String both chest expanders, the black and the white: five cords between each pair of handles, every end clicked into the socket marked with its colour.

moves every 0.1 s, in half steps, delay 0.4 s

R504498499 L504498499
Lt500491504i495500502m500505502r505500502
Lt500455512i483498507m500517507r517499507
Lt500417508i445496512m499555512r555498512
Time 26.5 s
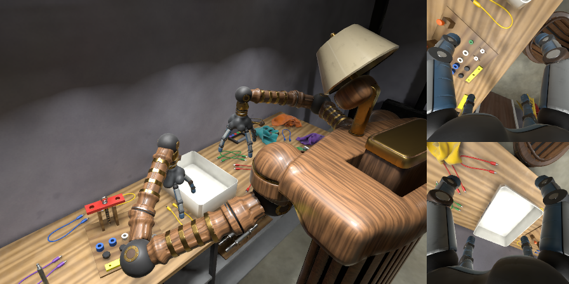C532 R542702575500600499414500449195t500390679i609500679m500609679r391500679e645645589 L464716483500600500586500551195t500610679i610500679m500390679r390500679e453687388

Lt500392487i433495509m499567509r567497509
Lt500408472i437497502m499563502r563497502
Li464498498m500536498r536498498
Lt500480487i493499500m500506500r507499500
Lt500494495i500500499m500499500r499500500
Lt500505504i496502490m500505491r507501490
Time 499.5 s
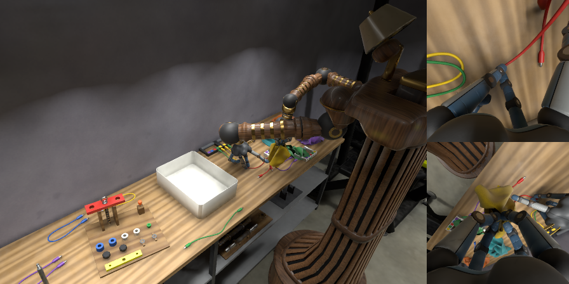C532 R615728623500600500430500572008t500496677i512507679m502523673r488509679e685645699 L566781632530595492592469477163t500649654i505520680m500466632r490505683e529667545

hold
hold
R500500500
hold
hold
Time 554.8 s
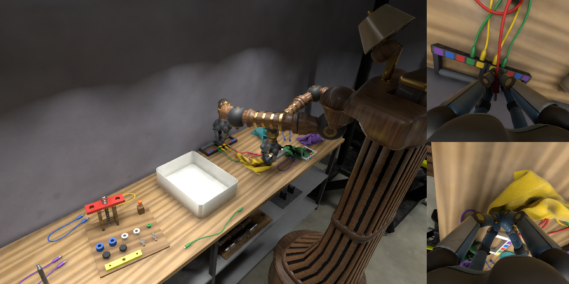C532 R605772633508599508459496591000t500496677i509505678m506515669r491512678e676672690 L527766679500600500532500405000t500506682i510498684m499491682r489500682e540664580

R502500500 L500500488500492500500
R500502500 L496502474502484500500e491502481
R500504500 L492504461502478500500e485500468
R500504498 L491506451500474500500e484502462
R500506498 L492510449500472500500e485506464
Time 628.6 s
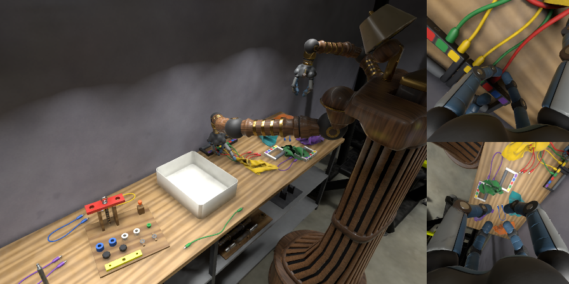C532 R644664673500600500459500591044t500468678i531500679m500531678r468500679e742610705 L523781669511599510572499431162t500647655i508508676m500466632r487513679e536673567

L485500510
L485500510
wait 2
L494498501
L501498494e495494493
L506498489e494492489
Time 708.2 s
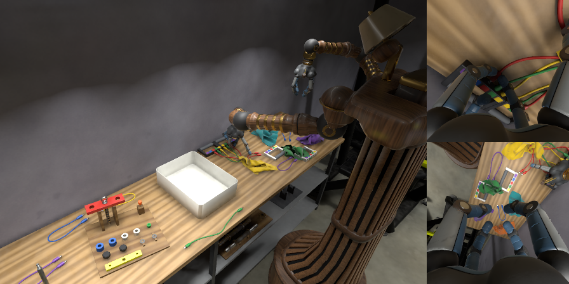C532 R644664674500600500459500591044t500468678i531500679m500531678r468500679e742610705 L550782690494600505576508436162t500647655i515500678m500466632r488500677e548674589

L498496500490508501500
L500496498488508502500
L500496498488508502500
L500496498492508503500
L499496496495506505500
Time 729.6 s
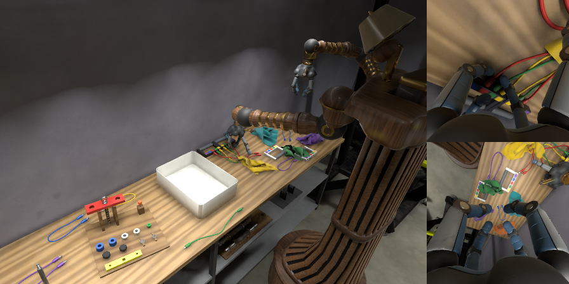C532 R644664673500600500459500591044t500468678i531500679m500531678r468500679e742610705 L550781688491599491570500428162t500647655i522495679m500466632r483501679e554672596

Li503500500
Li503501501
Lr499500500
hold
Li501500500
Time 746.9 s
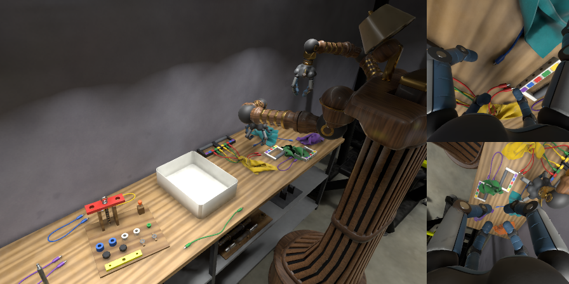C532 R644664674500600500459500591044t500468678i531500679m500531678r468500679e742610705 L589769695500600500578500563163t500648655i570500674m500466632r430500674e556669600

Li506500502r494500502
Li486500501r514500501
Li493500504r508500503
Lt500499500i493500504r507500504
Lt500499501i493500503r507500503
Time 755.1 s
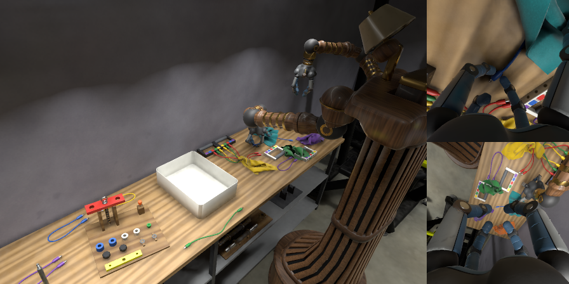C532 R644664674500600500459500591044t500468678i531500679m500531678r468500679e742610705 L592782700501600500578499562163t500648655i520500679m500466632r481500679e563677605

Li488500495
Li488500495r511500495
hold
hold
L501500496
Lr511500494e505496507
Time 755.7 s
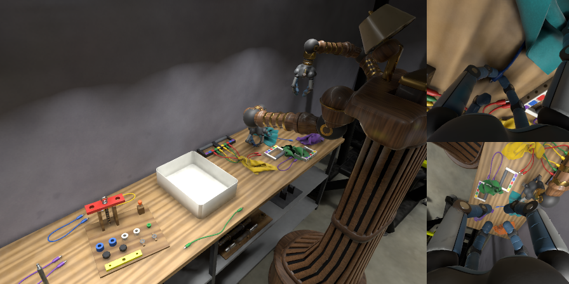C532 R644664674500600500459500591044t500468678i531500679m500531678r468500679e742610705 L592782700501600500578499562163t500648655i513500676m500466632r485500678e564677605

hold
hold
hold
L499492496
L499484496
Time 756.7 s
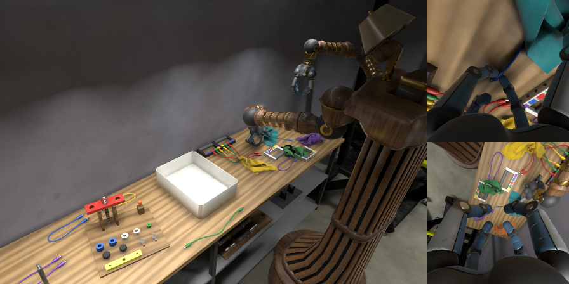C532 R644664674500600500459500591044t500468678i531500679m500531678r468500679e742610705 L592780700501600500578499562163t500648655i512500677m500466632r484500678e563675605

hold
L499498496
hold
hold
hold
L500486498
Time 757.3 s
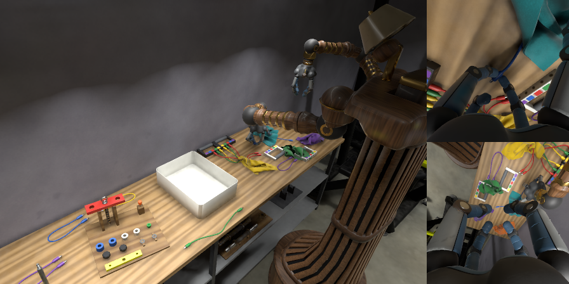C532 R644664674500600500459500591044t500468678i531500679m500531678r468500679e742610705 L592778700501600500578499562163t500648655i512500677m500466632r484500678e562674605

L499472496500504502500
L480464477502516502500
L457464454506530501500e446478451
L433476431510544501500e428480424
L417488417510554501500e423486402
L410494410510556501500e427492391
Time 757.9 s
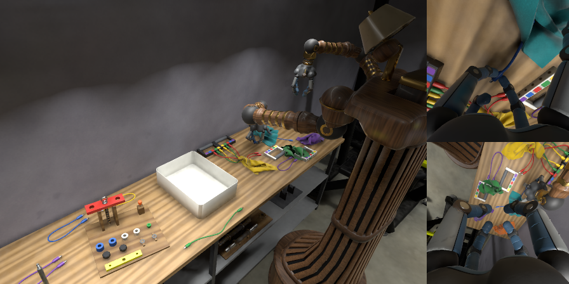C532 R644664674500600500459500591044t500468678i531500679m500531678r468500679e742610705 L591774700500600501580500559163t500648655i512500677m500466632r484500678e561673604

L410494410510556501500e435488388
L412494412510558501500e445488387
L412496412510558501500e455494389
L410496414510556501500e464492390
L409494418510556501500e472494395
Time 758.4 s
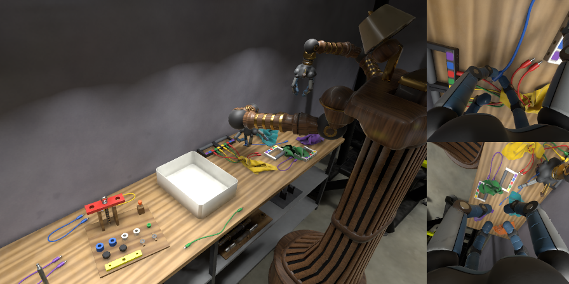C532 R644664673500600500459500591044t500468678i531500679m500531678r468500679e742610705 L571769680501599511599497517163t500648655i512500677m500466632r484500678e541667581

L409494435510552499500e483502416
L412498450508548497500e492504445
L410500465508546497500
L408504477507544495500
L418512490505538495500
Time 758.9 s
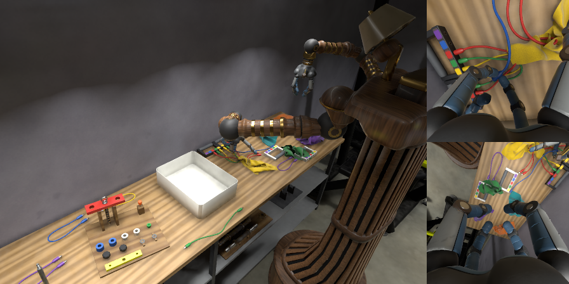C532 R644664673500600500459500591044t500468678i531500679m500531678r468500679e742610705 L546768657508598519593500462163t500648655i512500677m500466632r484500678e529664548

L440524507502522500500
L464530517500508502500e511520545
L481526519
L490514514
L497504507
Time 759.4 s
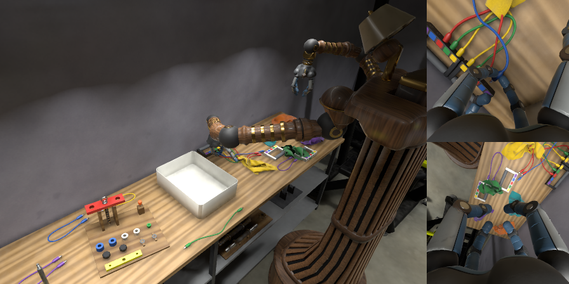C532 R644664673500600500459500591044t500468678i531500679m500531678r468500679e742610705 L521771651521596520570500428163t500648655i512500677m500466632r484500678e529670540

hold
hold
hold
hold
hold
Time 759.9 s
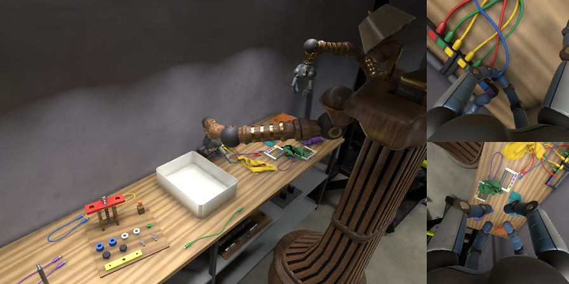C532 R644664673500600500459500591044t500468678i531500679m500531678r468500679e742610705 L517775654521596520569500428163t500648655i512500677m500466632r484500678e530672545

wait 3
L504498499
L504498501
hold
hold
L500504502498502502500
L499512506497502505500
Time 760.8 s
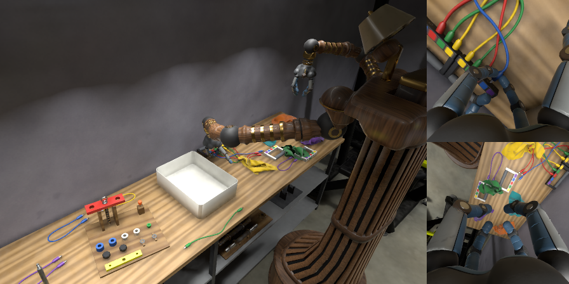C532 R644664673500600500459500591044t500468678i531500679m500531678r468500679e742610705 L517776654520596520569500428163t500648655i512500677m500466632r484500678e530672545

L499518510495502505500
L498520512493502505500
L496512511495500505500
L494502511
L493498507
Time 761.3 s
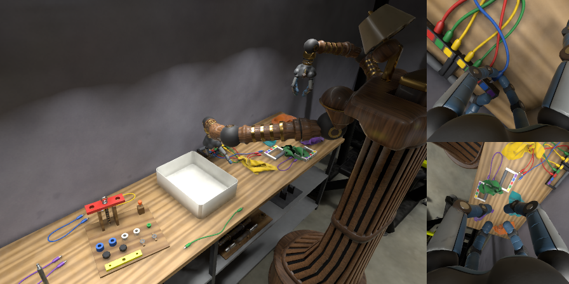C532 R644664673500600500459500591044t500468678i531500679m500531678r468500679e742610705 L517777655519596519569500427163t500648655i512500677m500466632r484500678e531673547

L497498507
Lr507500496
Li493499496r506498497
hold
hold
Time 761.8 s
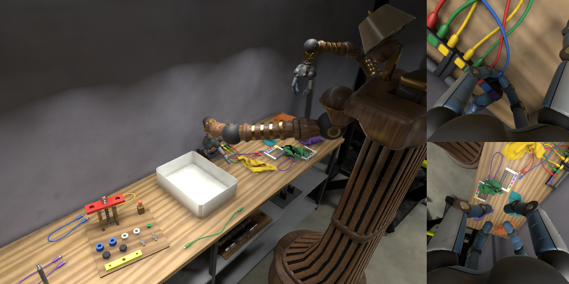C532 R644664673500600500459500591044t500468678i531500679m500531678r468500679e742610705 L515780658517597515568499427163t500648655i508500675m500466632r488501676e533674554

Li508500501r492500501
hold
Li508500501r492500500
Li509500502r492500500
Li510500504r496500500
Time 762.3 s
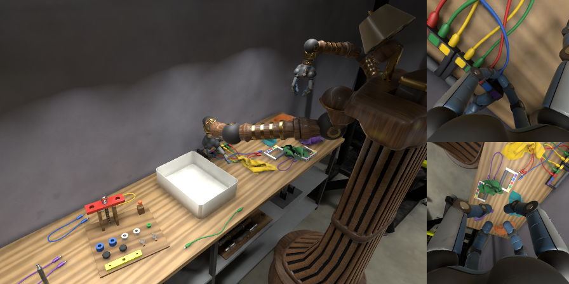C532 R644664673500600500459500591044t500468678i531500679m500531678r468500679e742610705 L515780659517597515568499427163t500648655i508500675m500466632r488501677e533674555

Li510499505r499500501
hold
Li504499503
Li501499502
Li497499501
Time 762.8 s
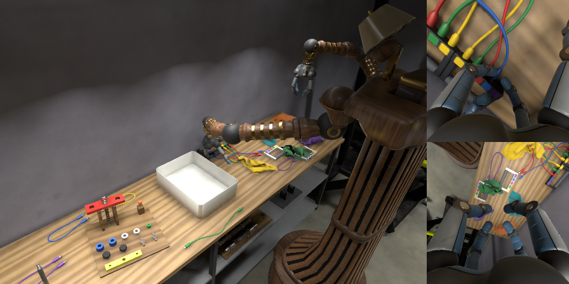C532 R644664673500600500459500591044t500468678i531500679m500531678r468500679e742610705 L515780659517597515568499427163t500648655i517501676m500466632r478501677e533674555

Li495499500
Li494500498
hold
L507498495498496502500i500501499r501499500
L515498490497492505500i503500501r501499501
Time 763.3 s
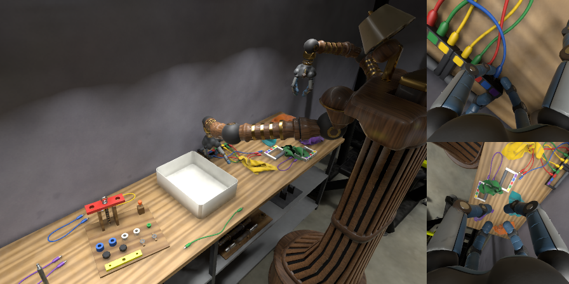C532 R644664673500600500459500591044t500468678i531500679m500531678r468500679e742610705 L515780659517597515568499427163t500648655i519500679m500466632r479501677e533674555

L510498488491486509500e498480512
L504500489486480514500i502500501
L499502492482478515500i502500501
L495504493482476515500i502501501
L497504494485476510500
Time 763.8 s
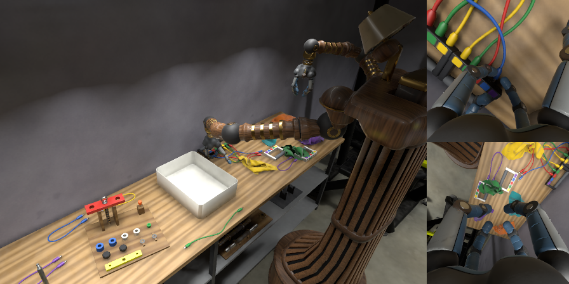C532 R644664673500600500459500591044t500468678i531500679m500531678r468500679e742610705 L516781658515598514571500429163t500648655i515500678m500466632r479500678e532673554

L500500500493480505500i499500500
L502498500496490503500
Li498499500
hold
Li499500500r501500500
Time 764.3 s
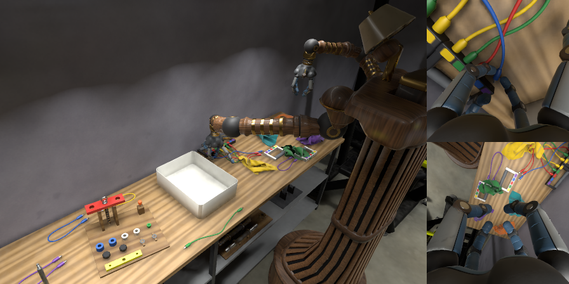C532 R644664674500600500459500591044t500468678i531500679m500531678r468500679e742610705 L515782656501600502584500446163t500648655i519500679m500466632r479500678e533667560

hold
hold
hold
hold
Li503500500
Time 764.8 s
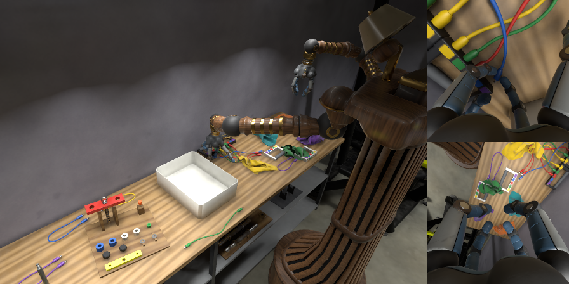C532 R644664673500600500459500591044t500468678i531500679m500531678r468500679e742610705 L515782656500600500587500450163t500648655i517500679m500466632r480500678e533667562

hold
hold
Li503500500
Li504500500
Li505500501
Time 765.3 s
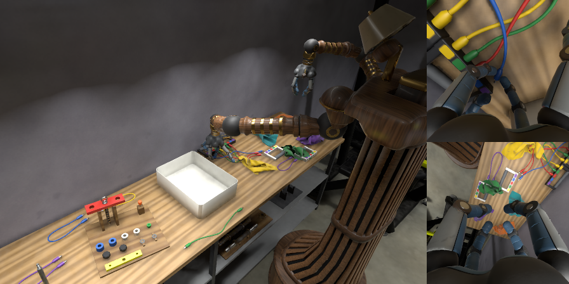C532 R644664673500600500459500591044t500468678i531500679m500531678r468500679e742610705 L515782656500600500587500450163t500648655i517500679m500466632r480500678e533667562

Li505500502
L502498500i506500503
Li505500504
Li504499503
Li502499503
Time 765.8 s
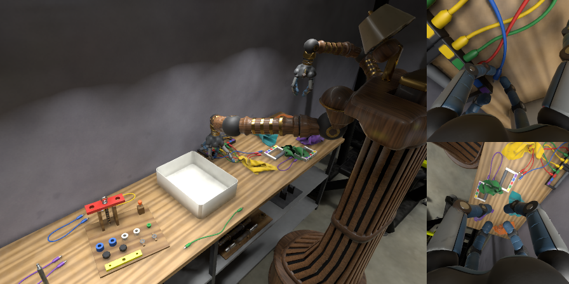C532 R644664673500600500459500591044t500468678i531500679m500531678r468500679e742610705 L515782656500600500587500450163t500648655i519500678m500466632r480500678e533667562

Li501498501
Li500498500
L502500500500498500500i499497498
L502500500500492500500i500498498
L504498497498486502500i502498498
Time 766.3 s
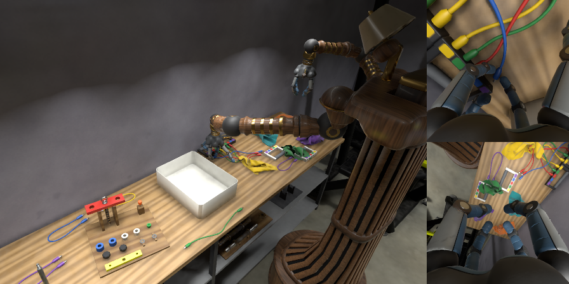C532 R644664673500600500459500591044t500468678i531500679m500531678r468500679e742610705 L515781656500600500587500450163t500648655i521500681m500466632r480500678e533667562

L506498497498480502500i504501499e504498516
L506498499498476500500i505502501
L506498499498474500500i505504503
L506498499498474500500i502504503
L506500499498476500500i499504502
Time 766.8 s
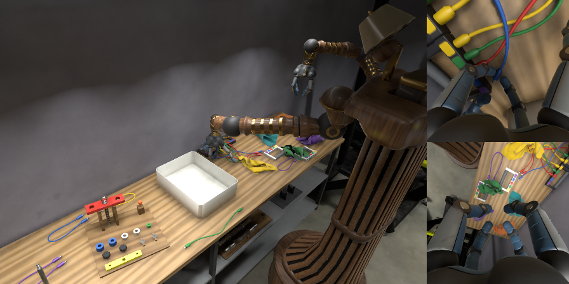C532 R644664673500600500459500591044t500468678i531500679m500531678r468500679e742610705 L515782656500600500590500457163t500648655i519498677m500466632r480500678e533667562

L506500499498476500500i497501501
L506500499498480500500i499498502e506500511
L504498497498484502500i501495502
Li504493502
L502500498500498500500i506492501
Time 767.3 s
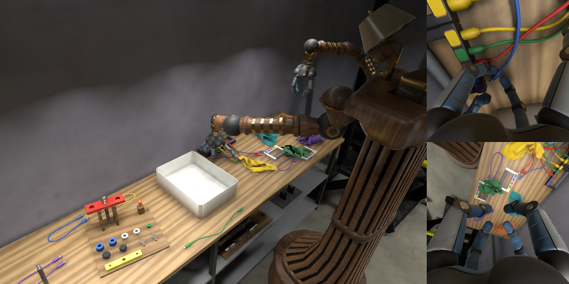C532 R644664673500600500459500591044t500468678i531500679m500531678r468500679e742610705 L516782655500600498598499480163t500648655i519503678m500466632r480500678e533667563

L502500500i508494500
Li508497500
Li507503500
Li504508500
Li501513501
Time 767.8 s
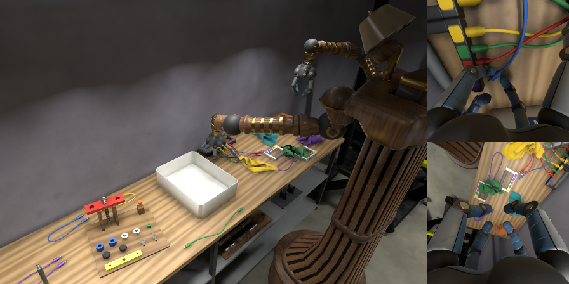C532 R644664673500600500459500591044t500468678i531500679m500531678r468500679e742610705 L517782655500600497600500490163t500648655i519496679m500466632r480500678e533666563

Li496513501
Li492510499
Li492503499
Li493493500
Li500490501
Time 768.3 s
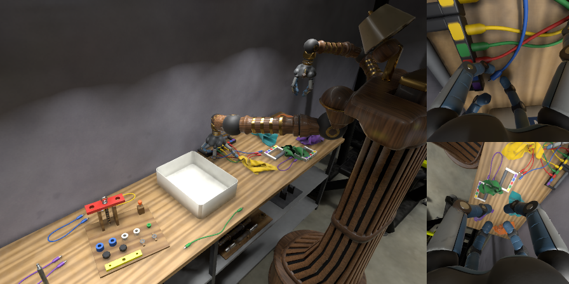C532 R644664673500600500459500591044t500468678i531500679m500531678r468500679e742610705 L516782655500600497600500490163t500648655i523503678m500466632r480500678e533666563

L501496496500504500500i505489501
L503496493502510500500i508490500
L503496492504514499500i505498500
L504498489502516500500i502502500
L503498492502514500500i499504500
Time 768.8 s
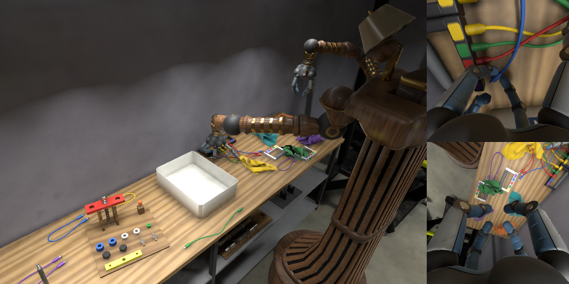C532 R644664673500600500459500591044t500468678i531500679m500531678r468500679e742610705 L517782655500600497599500489163t500648655i515502679m500466632r480500678e533666564

L504500497502508500500i499503500
hold
hold
hold
hold
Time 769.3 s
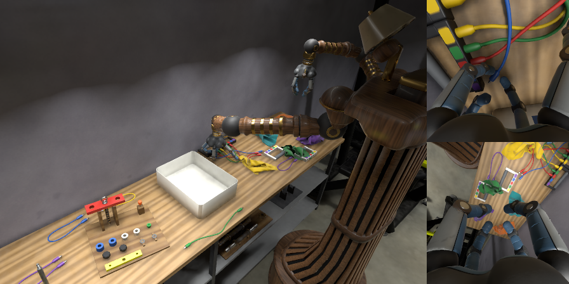C532 R644664673500600500459500591044t500468678i531500679m500531678r468500679e742610705 L517782654500600500597500477163t500648655i520499679m500466632r480500678e532666560

hold
hold
hold
L500498498500496500500
L500498500500492500500
